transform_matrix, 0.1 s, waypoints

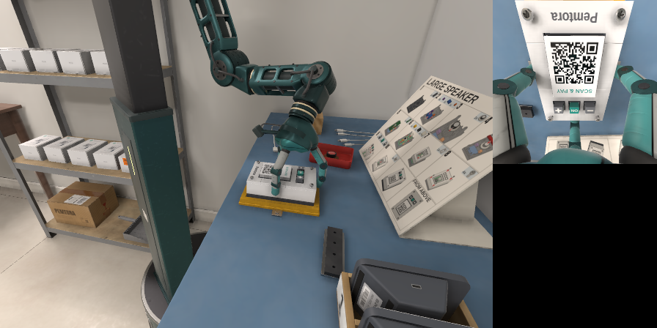R 121 -382 903, -1 0 -100, 98 18 -1, 115, tips 0 -67 153, 57 33 153, -55 32 153. Base. Camera -290 -746 1239, 52 71 -48, 81 -59 0
matrix: -0.180 0.984 -0.007 0.121 0.984 0.180 0.003 -0.382 0.005 -0.007 -1.000 0.903; gripper: 0.115; thumb: 0.000 -0.067 0.153; index: 0.057 0.033 0.153; middle: -0.055 0.032 0.153
base: 0.000 0.000 0.000

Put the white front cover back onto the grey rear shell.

matrix: -0.172 0.985 0.003 0.118 0.985 0.172 0.003 -0.384 0.002 0.004 -1.000 0.903; gripper: 0.100; thumb: 0.000 -0.051 0.154; index: 0.036 0.017 0.152; middle: -0.035 0.018 0.152
